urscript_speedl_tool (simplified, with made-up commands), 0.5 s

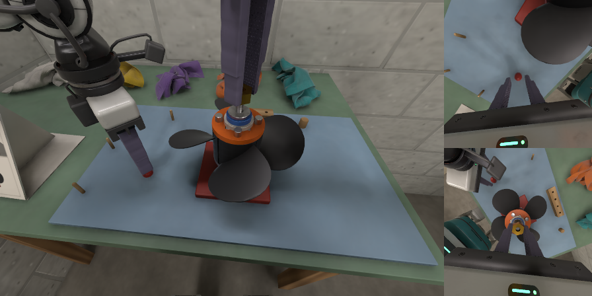R 29 137 237, 0 100 0, 66 0 75, 30. L -168 293 232, 0 100 0, 63 0 -78, 39. Base. Head 0 48. Camera 354, 0 74 67, 100 0 0

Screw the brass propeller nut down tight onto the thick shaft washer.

right: speedl(in_tool([0.000, 0.000, 0.030, 0.00, 0.00, 0.00]), a=5)
right: rq_move(253)
left: speedl(in_tool([0.000, 0.000, 0.000, 0.00, 0.00, 0.00]), a=5)
left: rq_move(177)
set_base([0.000, 0.000, 0.000])
set_head([0.00, 0.00])
